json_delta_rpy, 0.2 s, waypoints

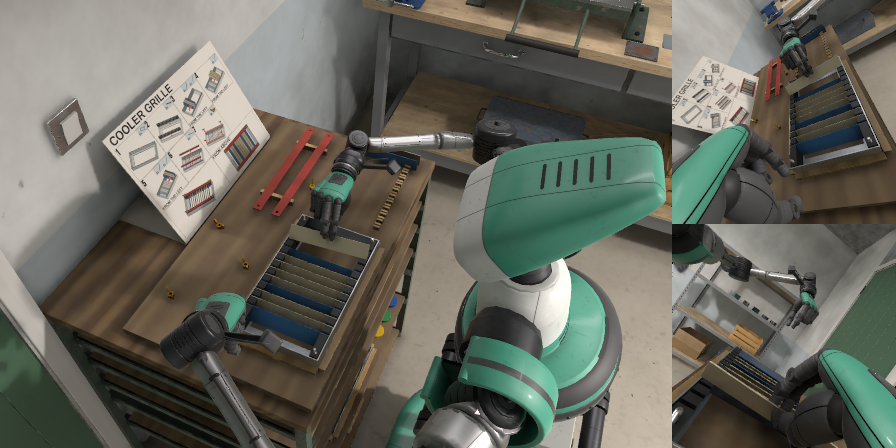R 463 -103 89, -6 65 -76, 1 76 65, 0, tips 15 40 123, 24 53 125, 7 52 125, -10 43 56, -22 42 51. L 471 257 200, 0 -6 -100, -33 94 -6, 12, tips 15 -28 124, 15 -66 126, 7 -44 74, -10 -40 66, -21 -39 60. Base. Camera 121 662 1080, 26 -60 -75, -91 -40 1

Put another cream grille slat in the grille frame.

{"right": {"position": {"x": 0.9, "y": 3.5, "z": -6.4}, "rotation": {"roll": -0.3, "pitch": -0.5, "yaw": -0.3}, "thumb": {"thumb_x": 1.6, "thumb_y": 13.9, "thumb_z": -5.6}, "index": {"index_x": -1.8, "index_y": -6.5, "index_z": -2.6}, "middle": {"middle_x": -1.4, "middle_y": -7.2, "middle_z": -3.6}, "ring": {"ring_x": -0.1, "ring_y": 0.2, "ring_z": -0.1}, "little": {"little_x": 0.4, "little_y": 0.0, "little_z": -0.1}}, "left": {"thumb": {"thumb_x": 0.1, "thumb_y": 0.5, "thumb_z": 0.0}, "index": {"index_x": -0.1, "index_y": 0.3, "index_z": -0.1}, "middle": {"middle_x": 0.0, "middle_y": -0.3, "middle_z": -0.4}, "ring": {"ring_x": 0.0, "ring_y": -0.2, "ring_z": 0.0}, "little": {"little_x": 0.2, "little_y": 0.0, "little_z": 0.1}}, "base": {"forward": 0.1, "left": 0.1, "turn_left": 0.0}}
